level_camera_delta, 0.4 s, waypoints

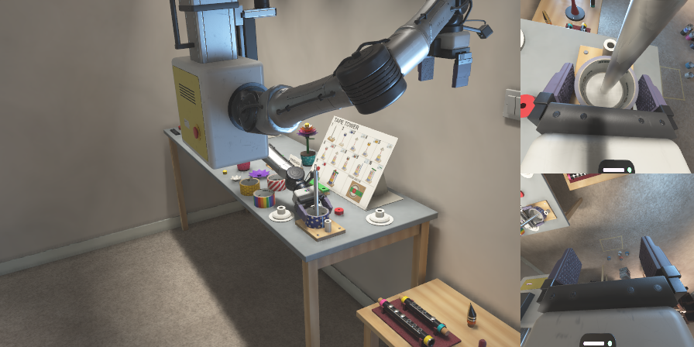R 404 227 1079, 0 100 0, 42 0 -91, 94. L 151 775 1517, 39 45 -80, -90 0 -43, 94. Base. Camera 834, -3 37 93, 100 7 0

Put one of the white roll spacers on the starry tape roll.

R500500500 L487469542500499500460 B500500500
